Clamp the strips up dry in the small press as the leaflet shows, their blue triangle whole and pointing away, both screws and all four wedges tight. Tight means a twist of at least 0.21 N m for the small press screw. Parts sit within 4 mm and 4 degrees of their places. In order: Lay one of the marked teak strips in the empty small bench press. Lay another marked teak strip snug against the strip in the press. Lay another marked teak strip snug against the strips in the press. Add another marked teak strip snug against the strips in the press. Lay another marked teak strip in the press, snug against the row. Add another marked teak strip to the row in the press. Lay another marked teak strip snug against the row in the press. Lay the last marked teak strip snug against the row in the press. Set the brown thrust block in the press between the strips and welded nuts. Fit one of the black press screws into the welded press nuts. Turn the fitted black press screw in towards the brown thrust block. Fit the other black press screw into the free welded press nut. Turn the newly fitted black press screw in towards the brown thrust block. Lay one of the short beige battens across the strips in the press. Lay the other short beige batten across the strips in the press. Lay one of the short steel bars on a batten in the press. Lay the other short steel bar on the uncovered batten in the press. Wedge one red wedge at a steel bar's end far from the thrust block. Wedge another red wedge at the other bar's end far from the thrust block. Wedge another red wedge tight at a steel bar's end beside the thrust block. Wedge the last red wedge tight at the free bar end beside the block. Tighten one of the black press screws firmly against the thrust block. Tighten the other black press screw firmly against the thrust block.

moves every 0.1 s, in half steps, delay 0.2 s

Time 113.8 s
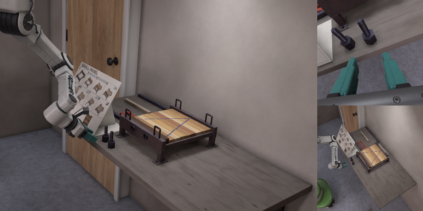C520 R451694649563558552556512418044e400627696

R521510513497490478500
hold
hold
hold
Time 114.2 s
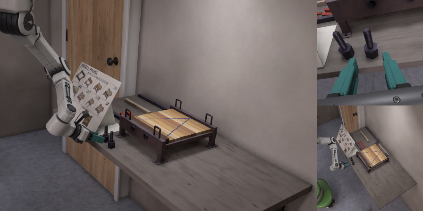C520 R456696652568547556564500423044e398630693

hold
hold
R498500500
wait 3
R515514511
R529530522
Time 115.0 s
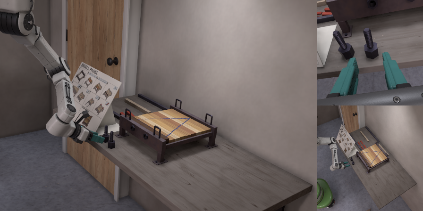C520 R456696652568547556564500423044e398630693

R536536526
R536532526
R532528526
R529524524
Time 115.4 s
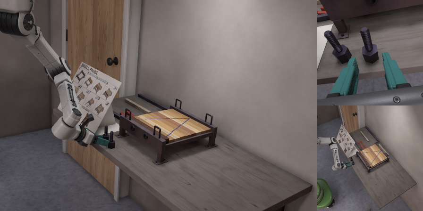C520 R463702657568547557564500423044e400630693

R527520522e498502498
R525516520
R513510511
R506504504
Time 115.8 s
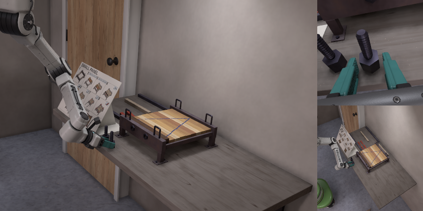C520 R468707661568547557564500423044e400630692

R500500500
R500498500500500500460
R500498500500500500460
R500498500500500500460
hold
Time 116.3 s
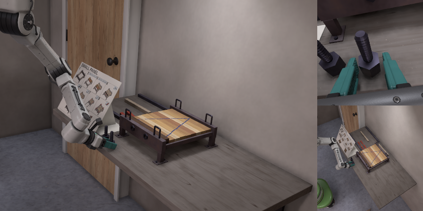C520 R469707662568547556564500423044e400630692

R500500498500500500463
hold
R500496500
R498480500
R500460500
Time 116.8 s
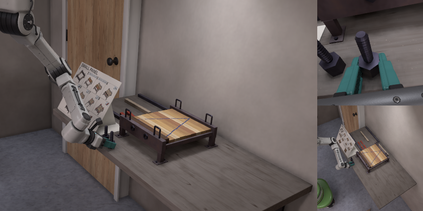C520 R469707662568547556564500423032e400630692

R500440500
R500428500
R500434500
R500450500
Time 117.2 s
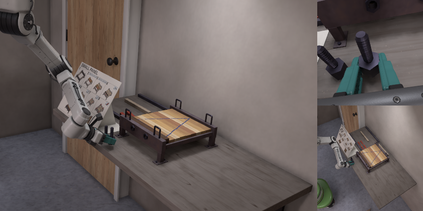C520 R469698662568548556564500423031e400626697

R500474500
R500490500
R500498500
hold
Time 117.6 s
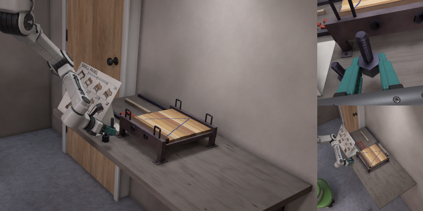C520 R469690662568547556564500423031e401623699

hold
R513498489487504513500
R527498478472508526500
R532496472462510534500
R528496472458510537500e502466524
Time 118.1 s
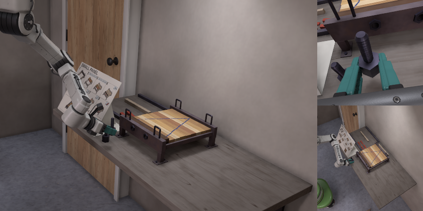C520 R470690661567551554563500422031e401622700

R526496472455512539500
R524496471454512537500
R522494471454512537500
R520492471454512537500
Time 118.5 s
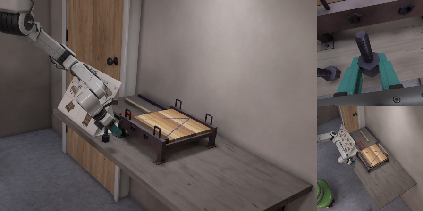C520 R476690656552580531558493419031e402615704

R522490469454512535500e520476505
R522488469454512535500e518492497
R522486471452512535500
R524486469450514533500
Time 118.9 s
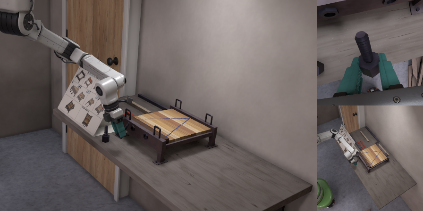C520 R480689650530595498555481419031e407608707

R524484469450512531500
R524482469452512531500
R526482470456510529500
R524482471462510524500
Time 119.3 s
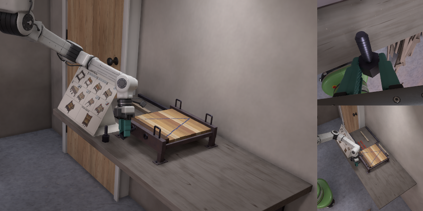C520 R485686643501591459554465424031e414613700

R515488483477506513500
R506494494
hold
hold
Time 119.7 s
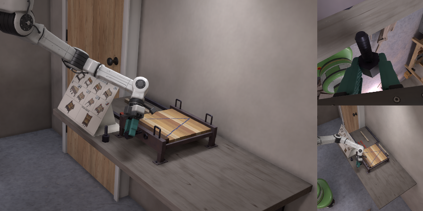C520 R489683638487580441556457429031e420616694

hold
Re493522488
Re485540477
Re486544471
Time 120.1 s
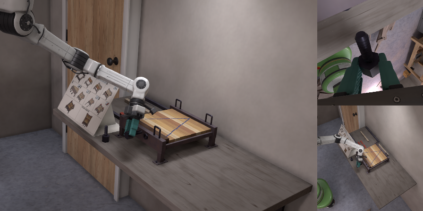C520 R490683638487580441555457429031e420616694

Re488540471
Re490538469
Re492538467
Re492534465
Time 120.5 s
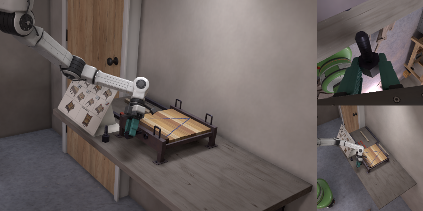C520 R490683638487579441556456429031e417627687

Re494532464
Re496530464
Re498524470
R500498500
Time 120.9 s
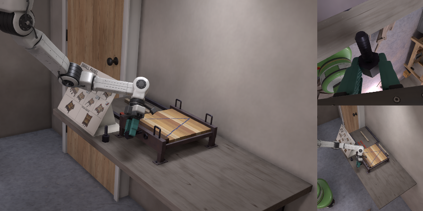C520 R490683638487579441556456429031e415634679

hold
hold
R506514504
R511528509
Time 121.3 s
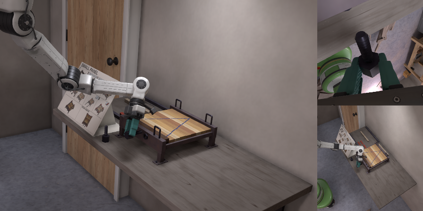C520 R490683638487579441556457429031e415635677

R513534509
R511530509
R508518507
hold
